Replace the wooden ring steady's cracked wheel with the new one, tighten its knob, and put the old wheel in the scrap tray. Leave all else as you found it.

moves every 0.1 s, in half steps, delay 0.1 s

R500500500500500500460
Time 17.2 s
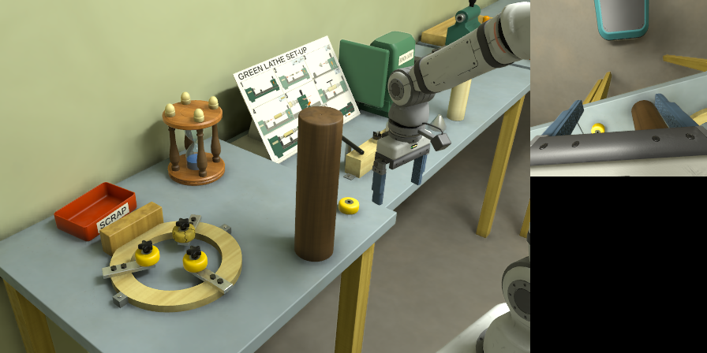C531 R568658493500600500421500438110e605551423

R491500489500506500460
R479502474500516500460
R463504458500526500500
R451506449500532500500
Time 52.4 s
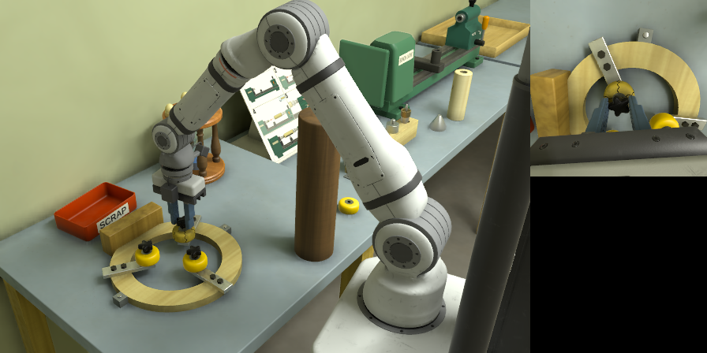C531 R453692513500600500592500462030e513570478

R502492499500388500500
R502492499500388500500
R502490499500386500500
R502490499500394500500
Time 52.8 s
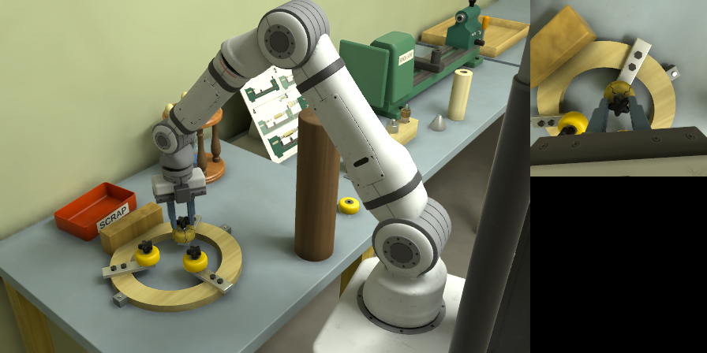C531 R453692512500600500590500543030e513570478

R502490499500434500500
R500490500500474500500
hold
hold
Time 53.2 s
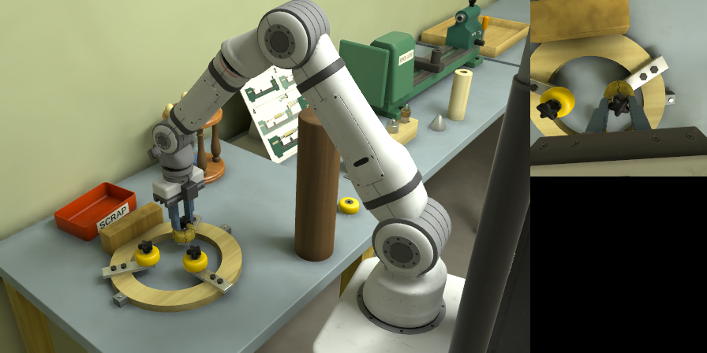C531 R453692512500600500566500575030e513570478

R500490500500502500513
R500490500500512500500
R500490500498548501500
R500490500498584501500
R503500500499604498500
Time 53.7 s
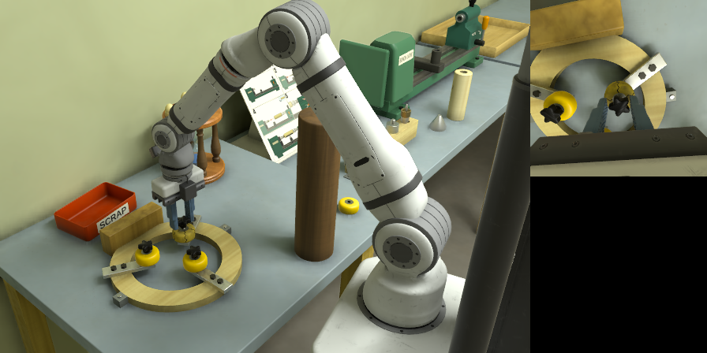C531 R453690512500600500576500564038e513570478

R500504500499608498500
R502504499500608500500
R503502500500608500500
R501500502500608500500
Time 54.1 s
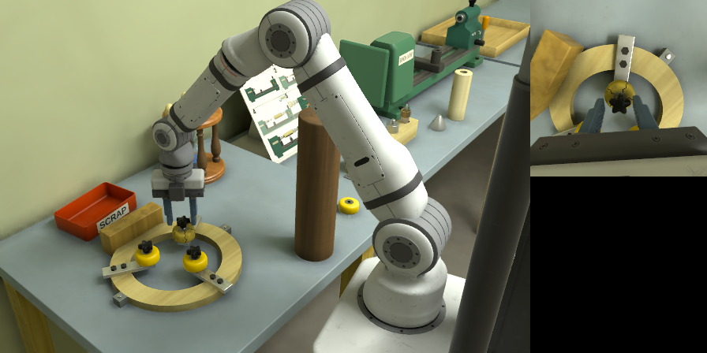C531 R453691512500600500600500492043e513570478

R501500502500608500500
R502502499499608498500
R502500499499608498500
R500500500500608500500
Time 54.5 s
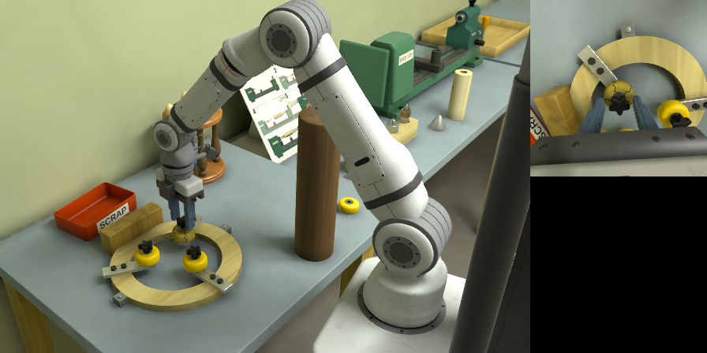C531 R453691513500600500564500423043e513570478

R501500502500606500500
R503500500500606500500
R502502499500608500500
R502502499500608500500
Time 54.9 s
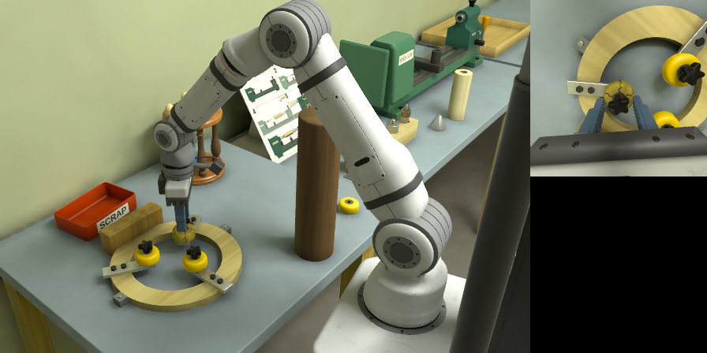C531 R453691513500600500490500400043e513570478

R500500500500608500500
R500500500500608500500
R502500499500608500500
R502500499498608501500
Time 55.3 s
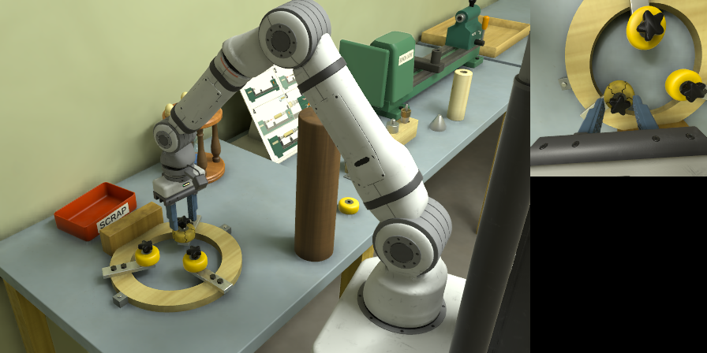C531 R453691513500600500422500438043e513570478

R500500500498608501500
R500500500500608500500
R499500498500608500500
R500500497500608500500
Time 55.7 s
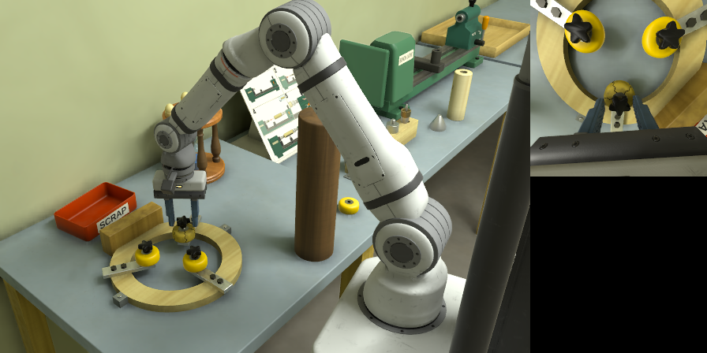C531 R454691513500600500403500523043e513570478

R502500499500604500500
R500500500500588500500
R499500498500566500460
R499500498500538500460
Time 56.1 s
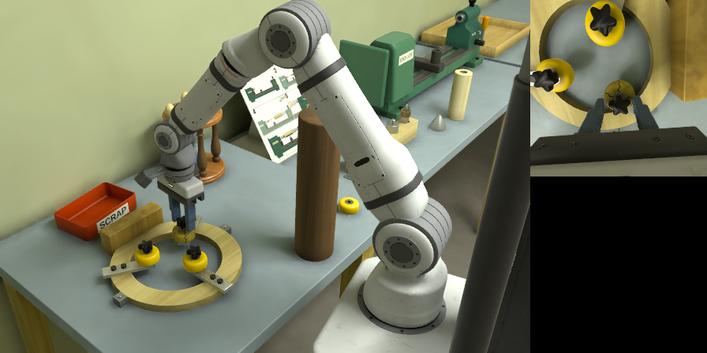C531 R454692512500600500435500576043e513570478

R500500500500510500460
R500500500500478500464
R503500500500450500500
R503500500500422500500
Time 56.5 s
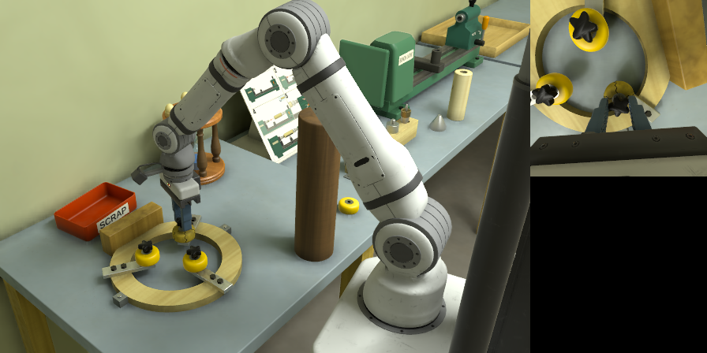C531 R453692512500600500444500583030e513570478

R503500500500402500500
R503500500500394500500
R501500502500392500500
R501500502500392500500
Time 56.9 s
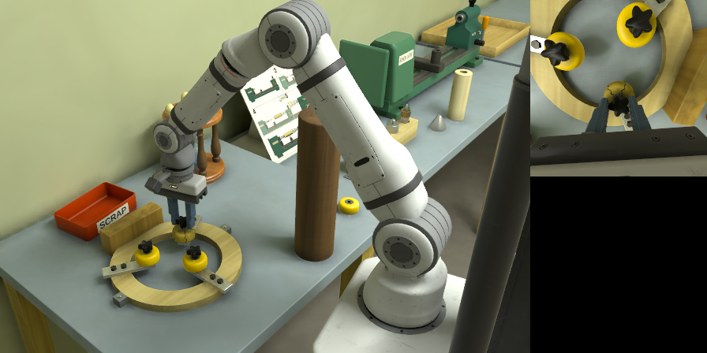C531 R453692512500600500405500530030e513570478

R501500502500392500500
R501500502500394500500
R500500500500394500500
R500500500500392500500
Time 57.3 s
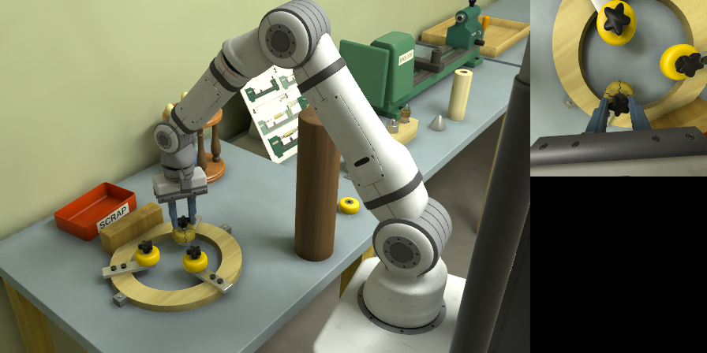C531 R454692513500600500412500453030e513570478

R498500501500392500500
R498500501500392500500
R500500500500392500500
R500498500501394502500
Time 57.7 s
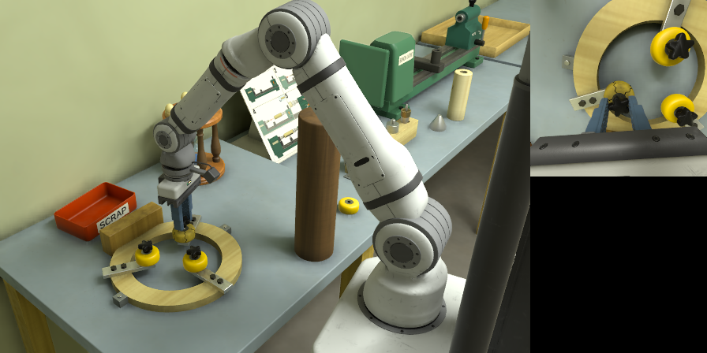C531 R453692513500600500472500404030e513570479

R499498498501394502500
R499498498500392500500
R499498498500392500500
R499496498500392500500
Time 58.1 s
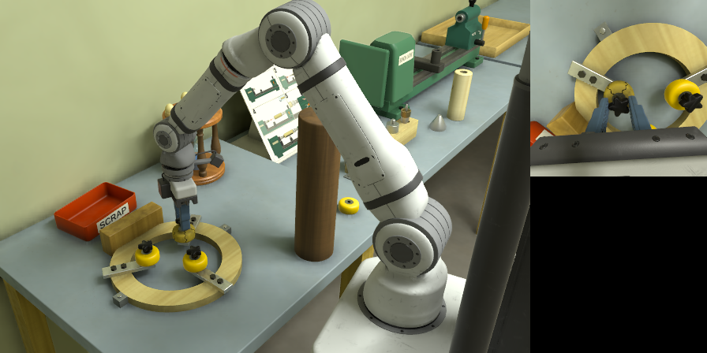C531 R453691513500600500549500413030e513570478

R499496498500392500500
R499496498500394500500
R502498499501394502500
R502496499501392502500
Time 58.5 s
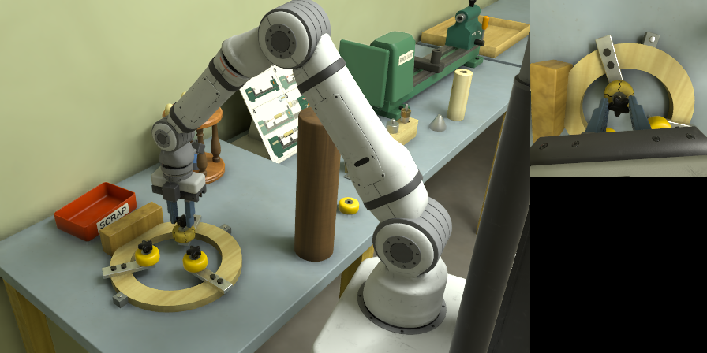C531 R453691512500600500596500473030e513570478

R502496499500400500500
R500498500500438500500
R500500500500476500500
hold
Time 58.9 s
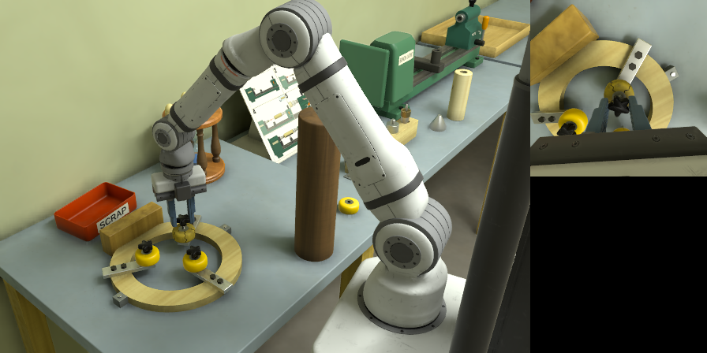C531 R453690512500600500592500538030e513570478

R500498500
R500496500
R501484502500502500500
R505472506500504500500
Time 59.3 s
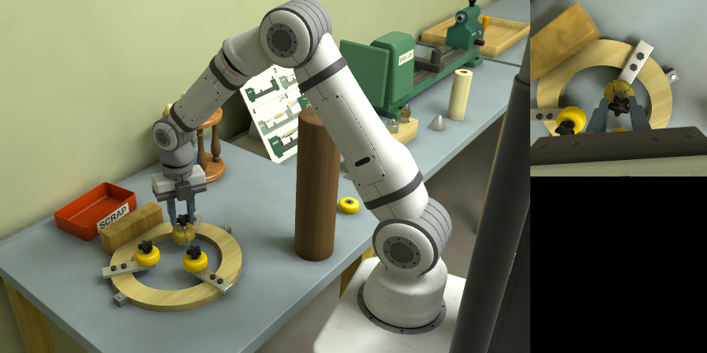C531 R453690512500600500592500540030e513569478

R519470523500510500500
R537476542500516500500
R553486563500520500500
R562492573500524500500
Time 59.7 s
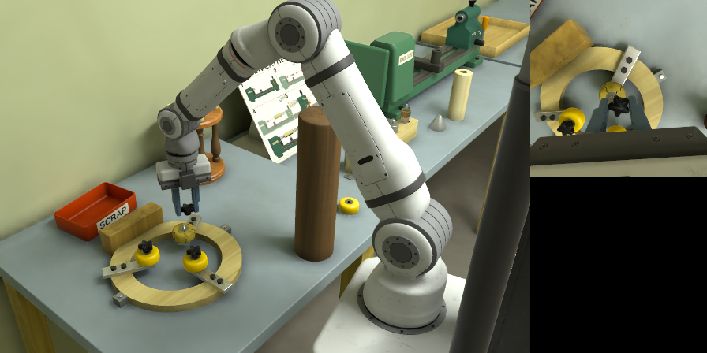C531 R457685517500600500594500534030e518567478

R566500578500526500500
R566510578502528499500
R559526570502526499500
R549540561502524499500
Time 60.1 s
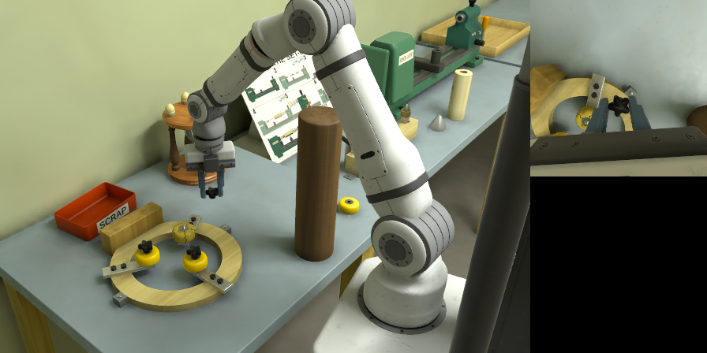C531 R471684533499600500599501515030e524567485

R536554545500522500500
R525564531500520500500
R514566517500518500500
R506562508502514499500
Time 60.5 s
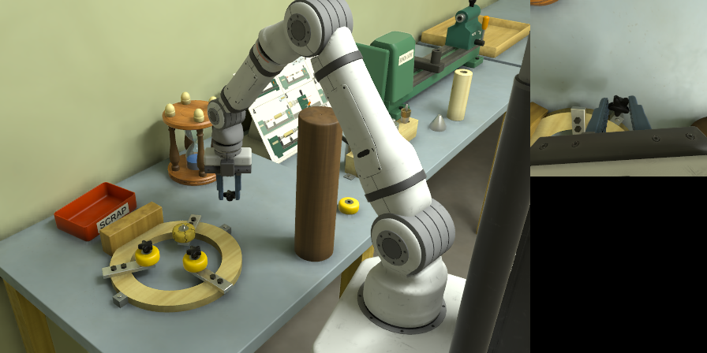C531 R479696544500600500600500498030e523572495

R503548503502508499500
R500532500
R502522499
R500516500
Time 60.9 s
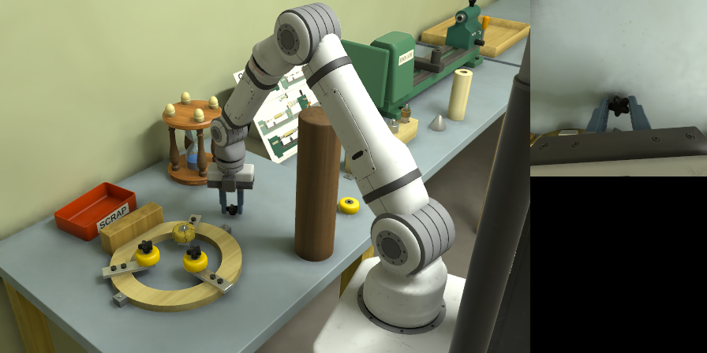C531 R480707545500600500600500492030e519578500

R500510500
hold
hold
R500506500500500500513
hold
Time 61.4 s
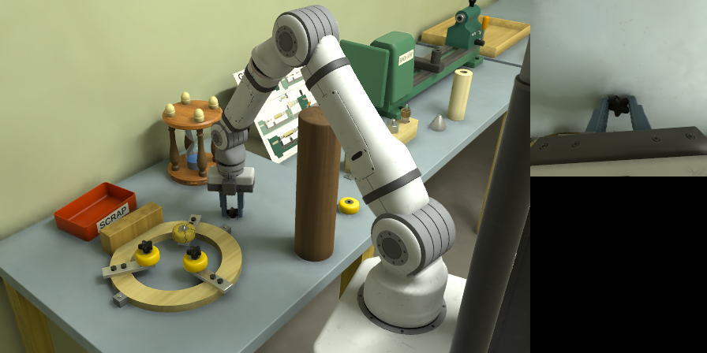C531 R480708545500600500600500492030e519578500

hold
hold
hold
hold
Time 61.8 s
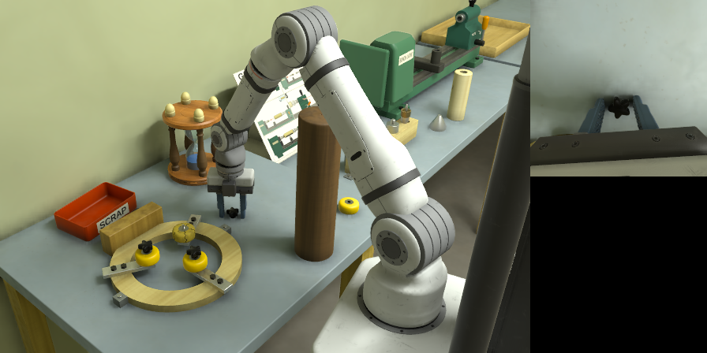C531 R480709545500600500600500492043e519578501

R500488500
R500466500500502500500
R495444494500508500524
R489426486500516500500
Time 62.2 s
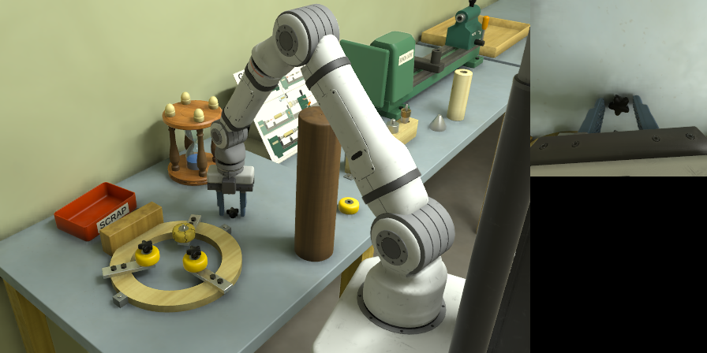C531 R480706545500600500600500491043e520577499

R475426469498524501500
R459438449498528501500
R445458432500528500500
R436478423500528500500
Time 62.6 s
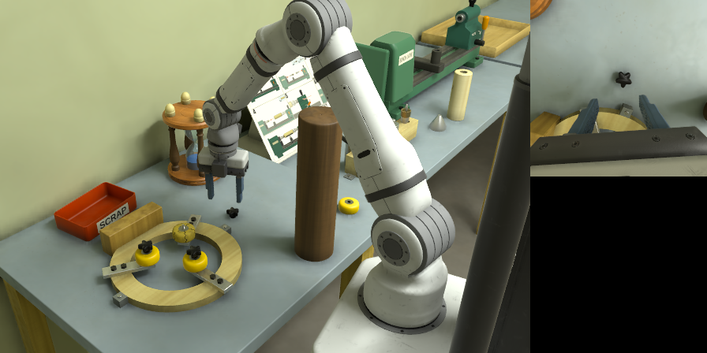C531 R475691538500600500597500475066e523569490

R434494422500528500500
R438502424500528500500
R443508430500524500500
R452514441498522501500
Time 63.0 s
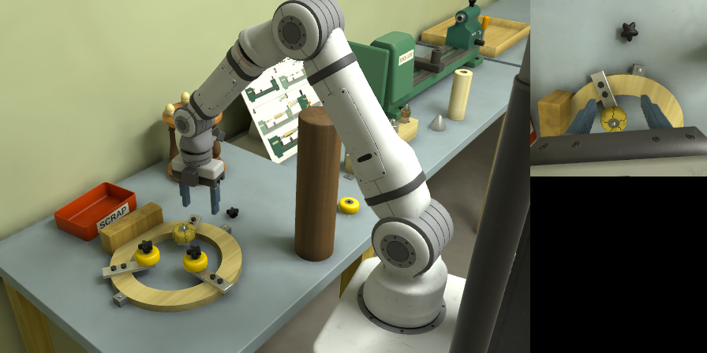C531 R459689520500600501589500454067e516568480

R465524459498516501500
R481532479498510501500
R495538494
R502538499
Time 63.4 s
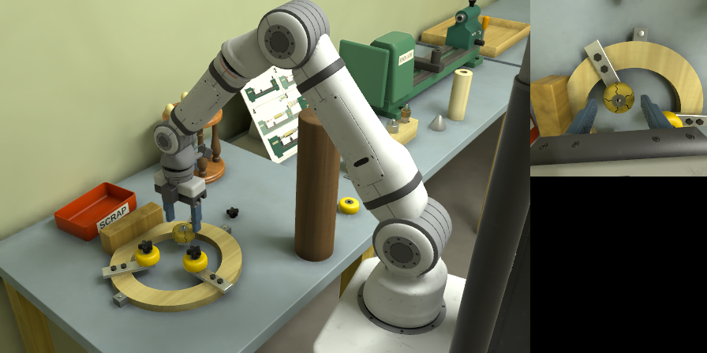C531 R453693513500600500584500445067e512571479

R502530499
R500514500
hold
hold
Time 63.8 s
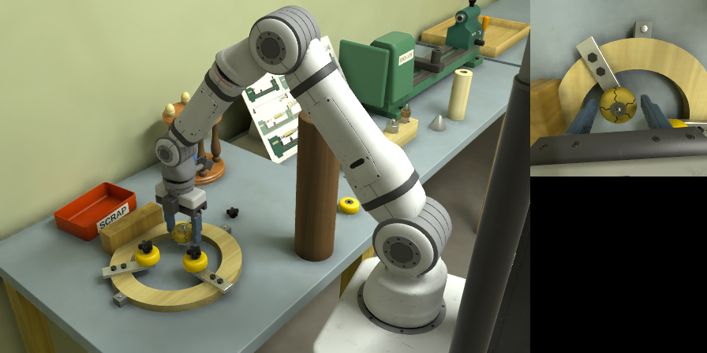C531 R453700512500600500583500445067e509573480

hold
R499500498489500506500
R499500498480500514500
R500498500482500512500
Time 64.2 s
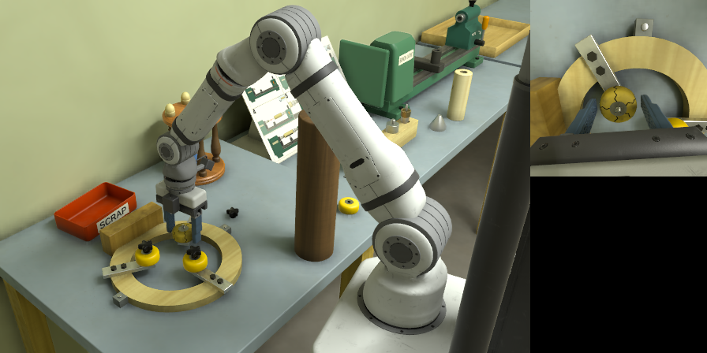C531 R453699512497600495583500445067e510573481

R500498500
R499500498497500503500
hold
hold
